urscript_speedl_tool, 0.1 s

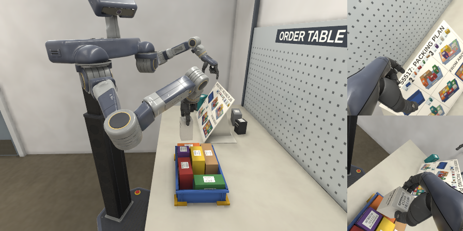R 50 349 758, 1 100 1, -12 -1 99, 47, tips 15 14 124, 24 76 125, 6 76 126, -10 43 55, -22 42 50. L 230 250 1189, 0 100 0, -92 0 38, 51, tips 15 -1 124, 15 -92 126, 6 -44 74, -10 -40 66, -21 -40 59. Base. Camera 1421, -1 40 92, 100 2 0

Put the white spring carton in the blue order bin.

speedl(in_tool([0.051, -0.274, 0.010, 0.01, 0.03, 0.16]), a=5) # right
rq_move(169) # right
set_thumb([0.000, 0.000, 0.000]) # right
set_index([0.000, 0.000, 0.000]) # right
set_middle([0.000, 0.000, 0.000]) # right
set_ring([0.000, 0.000, 0.000]) # right
set_little([0.000, 0.000, 0.000]) # right
speedl(in_tool([0.000, 0.000, 0.000, 0.00, 0.00, 0.00]), a=5) # left
rq_move(119) # left
set_thumb([0.000, 0.000, 0.000]) # left
set_index([0.000, 0.000, 0.000]) # left
set_middle([0.000, 0.000, 0.000]) # left
set_ring([0.000, 0.000, 0.000]) # left
set_little([0.000, 0.000, 0.000]) # left
set_base([0.000, 0.000, 0.00])
